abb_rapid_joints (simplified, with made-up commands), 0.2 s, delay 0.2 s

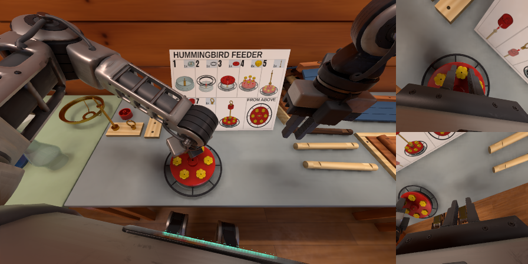R joints 116 52 -105 125 -73 87 -109, 345 -180 197, -1 0 -100, -1 -100 0, 19. L joints 95 20 -111 127 -110 93 -31, 338 94 70, 31 26 -91, 65 -76 0, 27. Torso joints 360. Base. Head 10 52. Camera 114 13 447, 61 10 -78, 17 -99 0
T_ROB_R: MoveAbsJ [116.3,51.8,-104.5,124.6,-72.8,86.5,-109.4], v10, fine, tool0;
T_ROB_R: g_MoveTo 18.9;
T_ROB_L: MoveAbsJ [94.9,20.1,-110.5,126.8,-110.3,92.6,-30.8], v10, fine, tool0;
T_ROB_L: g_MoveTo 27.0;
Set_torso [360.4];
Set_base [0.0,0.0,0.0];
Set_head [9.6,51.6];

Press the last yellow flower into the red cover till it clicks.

T_ROB_R: MoveAbsJ [116.2,51.6,-104.6,124.3,-72.8,86.5,-109.6], v10, fine, tool0;
T_ROB_L: MoveAbsJ [93.4,20.1,-112.2,125.8,-112.5,91.4,-31.0], v40, fine, tool0;
T_ROB_L: g_MoveTo 0.4;
Set_head [9.5,51.5];
